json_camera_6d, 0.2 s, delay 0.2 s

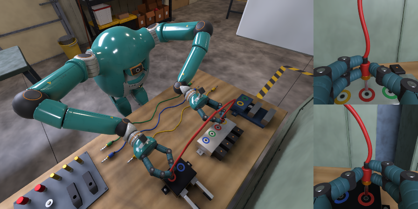R 42 212 455, 74 51 -43, -67 55 -50, 7, tips 0 -12 144, 12 12 146, -12 13 146. L 259 57 575, 60 61 -51, -79 53 -30, 8, tips 0 12 145, 12 -12 146, -12 -13 147. Base. Camera 586, -6 -66 -75
{"right": {"position": [0.042, 0.212, 0.455], "rotation": [0.018, -0.657, -0.754, -0.670, 0.552, -0.496], "gripper": 0.007, "thumb": [0.000, -0.012, 0.144], "index": [0.012, 0.012, 0.146], "middle": [-0.012, 0.013, 0.146]}, "left": {"position": [0.259, 0.057, 0.575], "rotation": [-0.091, -0.589, -0.803, -0.791, 0.533, -0.300], "gripper": 0.008, "thumb": [0.000, 0.012, 0.145], "index": [0.012, -0.012, 0.146], "middle": [-0.012, -0.013, 0.147]}, "base": [0.000, 0.000, 0.000]}

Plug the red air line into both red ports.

{"right": {"position": [0.043, 0.221, 0.465], "rotation": [0.015, -0.656, -0.755, -0.670, 0.553, -0.495], "gripper": 0.000, "thumb": [0.000, 0.017, 0.127], "index": [0.012, -0.010, 0.134], "middle": [-0.012, -0.010, 0.135]}, "left": {"position": [0.260, 0.067, 0.586], "rotation": [-0.092, -0.590, -0.802, -0.791, 0.532, -0.301], "gripper": 0.000, "thumb": [0.000, -0.009, 0.134], "index": [0.012, 0.005, 0.138], "middle": [-0.012, 0.005, 0.139]}, "base": [0.000, 0.000, 0.000]}
